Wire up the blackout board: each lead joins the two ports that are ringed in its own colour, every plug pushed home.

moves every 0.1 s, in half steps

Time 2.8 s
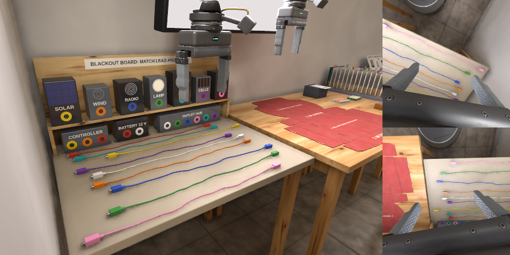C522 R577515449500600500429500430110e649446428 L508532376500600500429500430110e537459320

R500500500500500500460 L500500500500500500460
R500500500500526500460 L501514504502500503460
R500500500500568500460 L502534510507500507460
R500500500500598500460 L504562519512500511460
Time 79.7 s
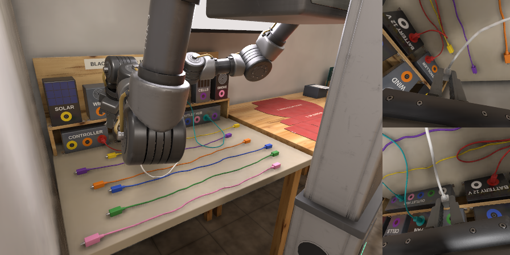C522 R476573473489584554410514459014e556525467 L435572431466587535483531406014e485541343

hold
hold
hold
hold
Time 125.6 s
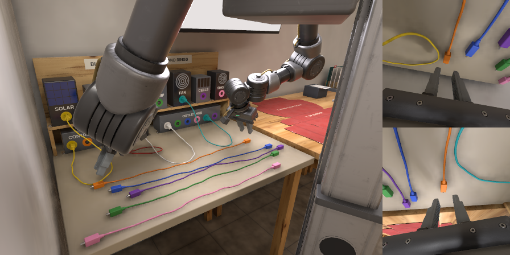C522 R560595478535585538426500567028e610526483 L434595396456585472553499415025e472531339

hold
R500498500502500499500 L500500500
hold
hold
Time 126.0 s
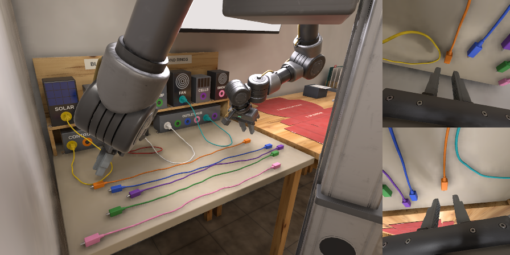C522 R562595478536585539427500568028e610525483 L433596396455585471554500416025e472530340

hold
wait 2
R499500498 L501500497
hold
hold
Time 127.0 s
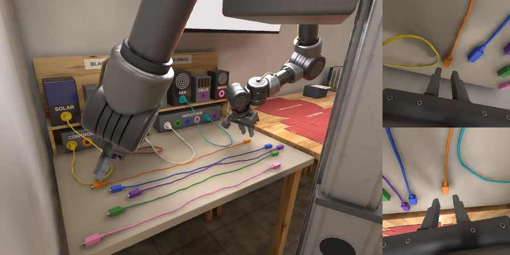C522 R562600478536585539426500568028e610526482 L433600396456585470555500417022e474531341

R497544499500498500500 L498542501
R498536501 L498536501
R500526500 L500526500
L502514499
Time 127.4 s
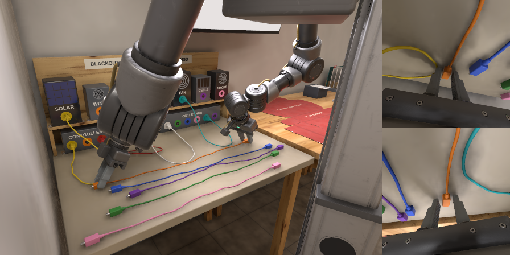C522 R561607478536585539426500567028e608528480 L433607396456585470557500418021e478532345

R501504497
hold
R500500500500500500472 L500504500499500498478
hold
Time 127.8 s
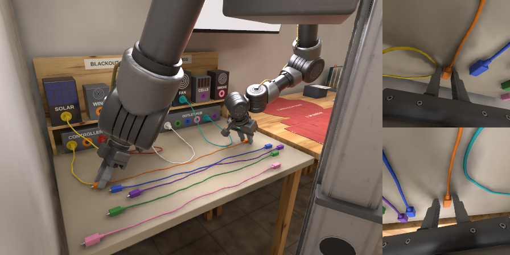C522 R561607478536585539426500567028e608528479 L433607396456585470557501418021e478532345

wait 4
R498500501
hold
hold
R500500500
R500498500 L501502497
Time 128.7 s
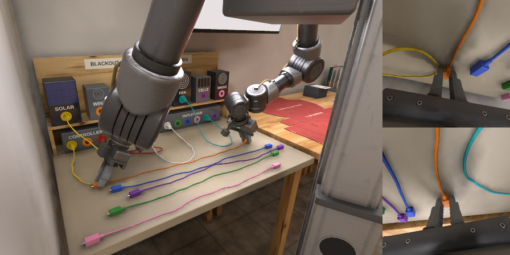C522 R561607478536585539426500567014e608528479 L433607397456585471557501418014e478532345

R499488498 L503488497
R495474497501498502500 L504470501
R476464503501492504500 L499440515498508501500
R456462506502486506500 L495420529494516502500
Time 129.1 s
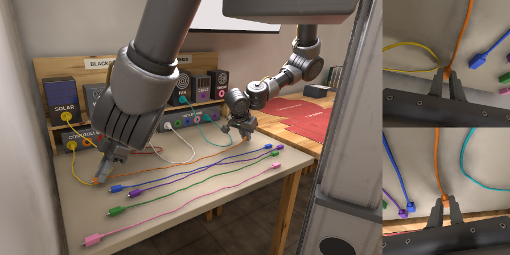C522 R560602478533585540424499565014e608527482 L433600397456585471555500416014e475531343

R437468499501478508500 L497408545492524501500
R424474486499472511500 L502408554489528499500
R422480472497468511500 L517410560487530500500
R430484465497472511500 L524422557486526502500
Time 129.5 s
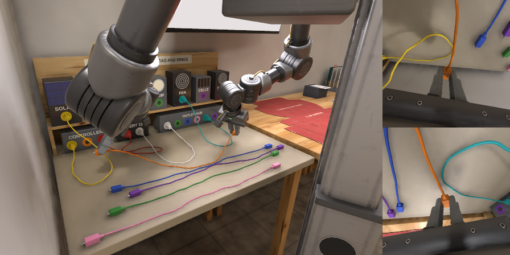C522 R545597476520587545414494550014e600527487 L434582408450583474538494408014e466525347

R459490475499482509500 L520454536490516503500
L509482514
R499500498
hold
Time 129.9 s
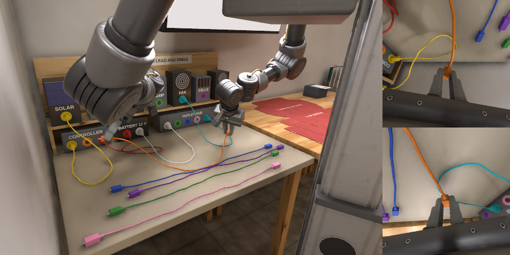C522 R540595473513588546410491543014e596527489 L437576413447581474532491406014e464523351

hold
hold
B501500499
B508500489
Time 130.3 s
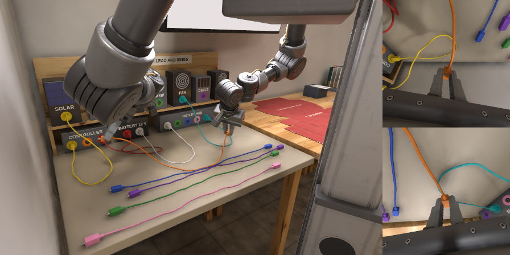C522 R540595473513588546410490543014e596527488 L437576413447581474532491406014e464523351

B520499471
R499502503 B532499455
L494504508 B536498450
B532499457
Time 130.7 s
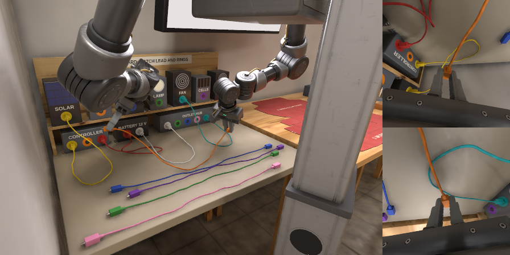C522 R542596482519588544417491554014e599527490 L431576436444581481519491402014e452523368

B520499473
hold
R506494490 L507492487
hold
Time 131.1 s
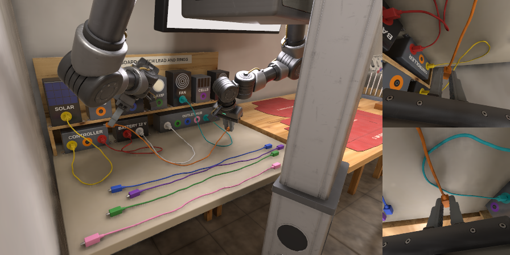C522 R543595483520588543418490557014e600527491 L431575440444581483517491402014e448523376

hold
L496504504499500498500
hold
L502500499
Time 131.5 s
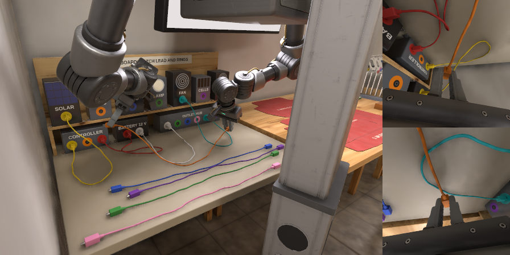C522 R542596484520588543418491557014e600527491 L430576441444581483517490402014e448523375

hold
hold
hold
hold
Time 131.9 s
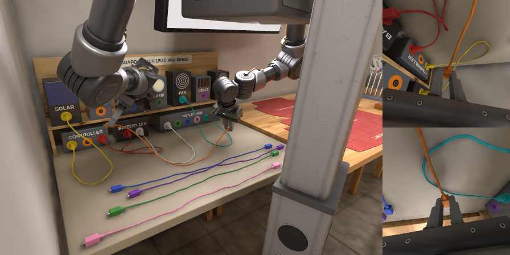C522 R542595484520588543418491556014e600527491 L431576440444581483517491402014e448523375

hold
hold
R498496492499496503500 L505502493500506496500
R493494486496492506500 L508508489500512491500
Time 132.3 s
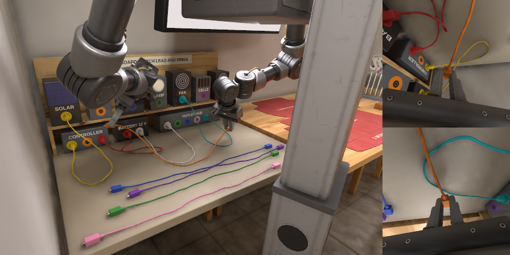C522 R542595483518588543417490555014e600527491 L431576440445582484514490401014e448523375

R483492479494484510500 L511514486497522486500
R475488472491480513500 L511514486498528483500
R470484470492476515500 L507514487499532480500
R466480472492474515500 L501510493502532481500
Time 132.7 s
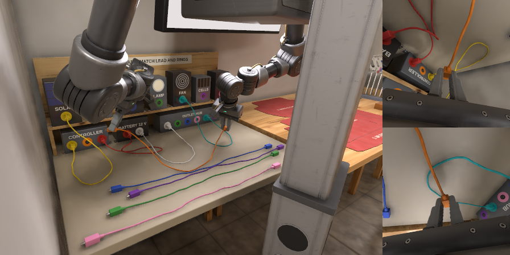C522 R537592478503592540411484543014e600525494 L433579437454588493493489401014e450528366

R460478478493472513500 L495508503503532483500
R453478481495470512500 L489508510504534485500
R447478484495470512500 L483508515504536487500
R443476488494470510500 L478506518505536488500
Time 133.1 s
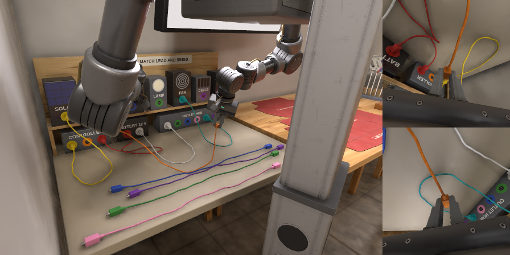C522 R526588474488593535406478524014e596523498 L430581439464593506468494406014e458533360

R441476489495472507500 L472506521505536493500
R436474492497472508500 L469506522506536495500
R428472496498470510500 L465508524505536497500
R425474497498470510500 L462510526505536502500
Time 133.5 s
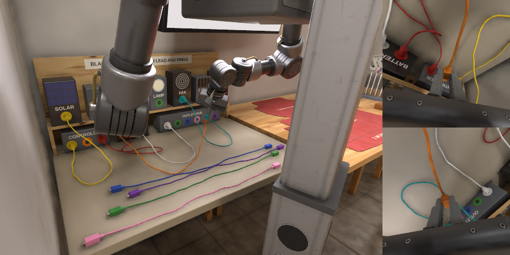C522 R513583473476593529404473505014e595527493 L424582444470594518445498417014e467536361

R420474497500470509500 L459516525504536507500
R417474499500470509500 L460518522503536510500
R411474502503470510500 L462520517501534515500
R411476502504472512500 L463524512499530521500
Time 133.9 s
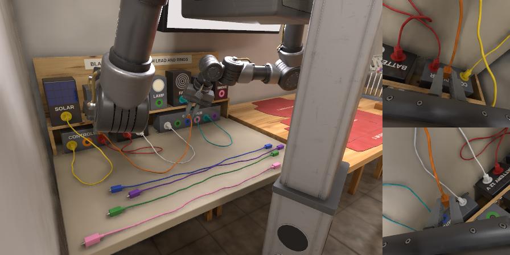C522 R496577472464590523407467485014e592535478 L416586448468591526426493433014e466535363

R406476504506472513500 L469530504496524527500
R410482503504476513500 L473532500492520529500
R408482504508478516500 L479534490491516531500
R405484503509480518500 L484534486489514532500
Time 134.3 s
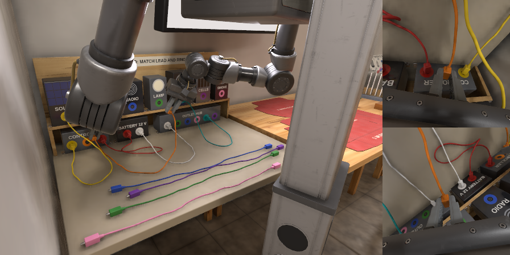C522 R476574473452585520415459468014e581539472 L410593448453584527421474445014e457533360

R406490500510482520500 L492538479487512533500
R410492498511484521500e440472568 L495536476485508532500
R424496500513488521500e445472565 L496528478487504527500
R442496500511490517500e456480542 L497518486492504520500
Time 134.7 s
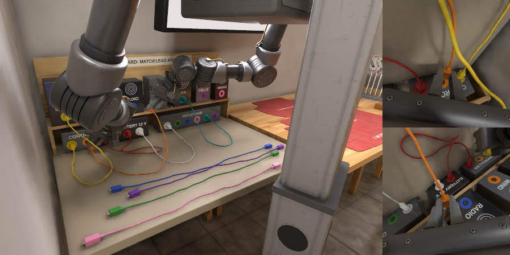C522 R459572473439576521425452456014e568534484 L409600444438575522426453452014e452530360

R468500498e477492516 L499510494496502511500
R488498499502498504500e491496504
Re500498500
L502500499
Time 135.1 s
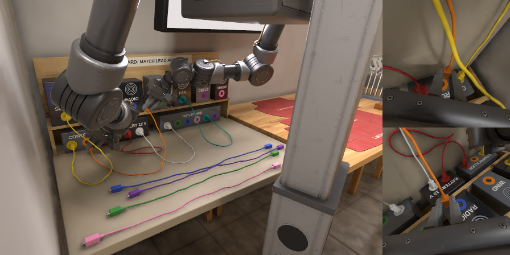C522 R456572473436574521427450453014e565533486 L409600443435573522427450453014e451530361

hold
hold
L493498513
L486498525
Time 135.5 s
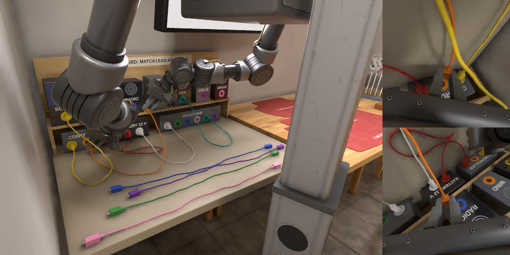C522 R456572473436574521427450453014e565533486 L408601444436573522427450453014e452530362

L480498532499500498500
L481500530
L486498525
L486498521
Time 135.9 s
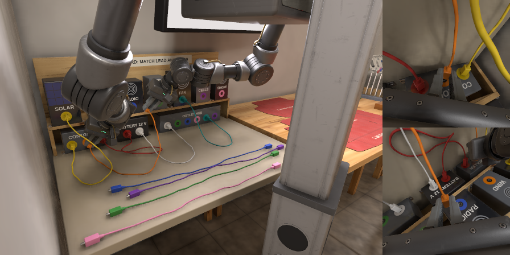C522 R456572473436574521427450453014e565533486 L405600450436574522427450453014e453528369

L487500518
L489500519
L487500520
L484500526
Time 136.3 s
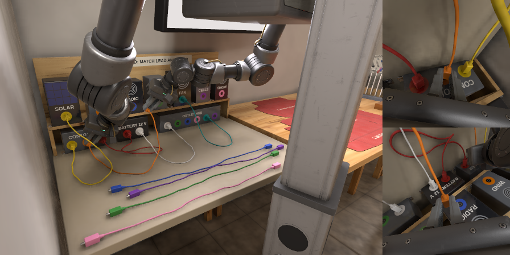C522 R457572473436574522427450453014e565533486 L403600453436574521427450453014e453527374

L482500527
L482500527
R497504504500500500500 L482500527
hold
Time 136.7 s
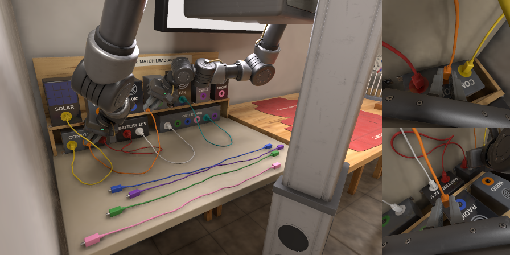C522 R457571472436573522427450453014e565533486 L403600453436575519427450453014e454526376

hold
hold
hold
L490500516
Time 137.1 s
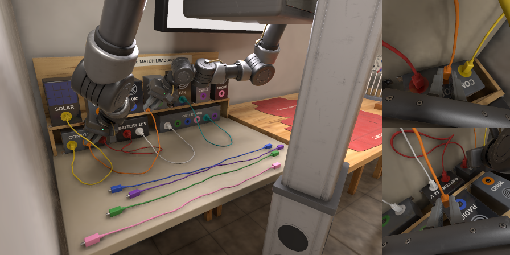C522 R457571472436573522427450453014e565533486 L403600453436575519427450453014e454526376

L496500506
L497500504
L498500505503502501511
hold
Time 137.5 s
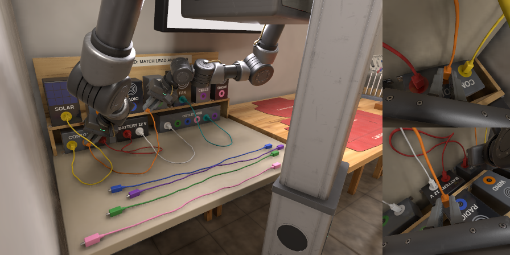C522 R456572473436574522427450453014e565533487 L403600453436574521427450453015e453527374

L497500504
L499502503501502502500
R498500501
hold
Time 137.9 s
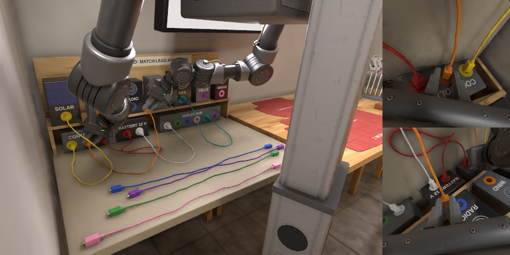C522 R456572473436574522427450453014e565533487 L402601454436574522427450454025e453526374

hold
hold
hold
hold
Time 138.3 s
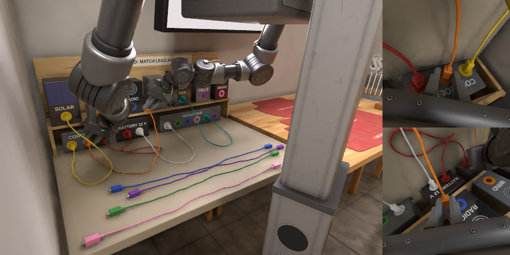C522 R456572473436574522427450453014e565533486 L402601453436574522427450454025e453526374

hold
L508492494
R499500498 L518482487
R487500491 L530472479499500498500
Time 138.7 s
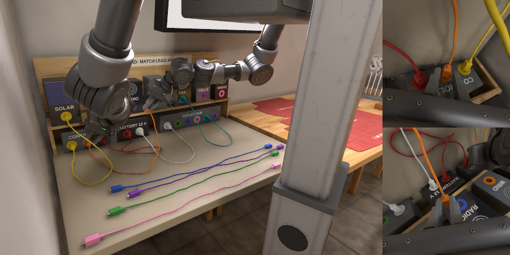C522 R456572473436574522427450453014e565533486 L405598452436574522427450454025e453527371

R472500480 L535468476500500496500
R459498471 L527466478504500485500
R453498468 L515464481505500475500
R452498466 L507460479506500468500
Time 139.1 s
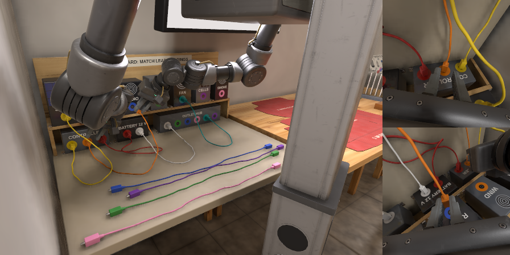C522 R448572467436574522427450453014e557533483 L410591448446581524421461453025e451530361

R452500466503500501500 L504460469507500465500
R452500466 L509458446508500467500
R450498467 L513458424510500470500
R450498467 L518464406510500479500
